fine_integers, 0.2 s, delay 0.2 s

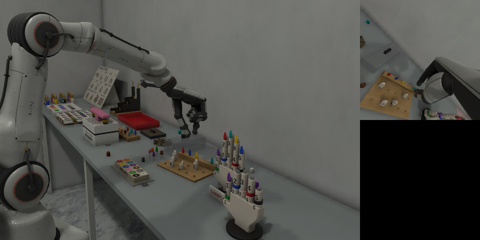R 668 -146 160, -2 -22 -97, 92 -39 7, 2, tips 21 49 177, 23 83 178, 9 62 106, -14 57 94, -30 56 85. Base. Camera -328 -705 508, 82 50 -26, 53 -85 2
66761,-14636,16016,24738,16232,-2068,217,2126,4923,17664,2262,8321,17773,912,6218,10603,-1411,5709,9413,-3010,5558,8472,0,0,0

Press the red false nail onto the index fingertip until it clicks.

72848,-7889,11915,24315,16340,-2536,225,2112,4981,17636,2243,8379,17785,910,6207,10601,-1421,5783,9368,-3042,5581,8470,-8,16,1
